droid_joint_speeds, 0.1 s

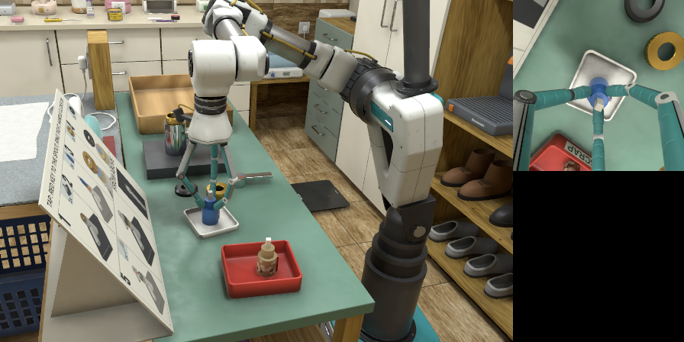R joints 127 15 -92 110 113 -86 -101, 516 86 54, 0 0 -100, -97 -25 0, 21, tips 0 -17 199, 15 8 200, -15 8 200. Torso joints 182. Base. Camera 597 908 585, -18 -86 -48, -98 18 5

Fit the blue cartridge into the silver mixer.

[0.00, 0.00, 0.00, 0.00, 0.00, 0.00, 0.00, 0.98, 0.000, 0.049, -0.020, -0.049, -0.030, -0.026, 0.049, -0.029, -0.026, 0.000, 0.000, 0.000, 0.00]
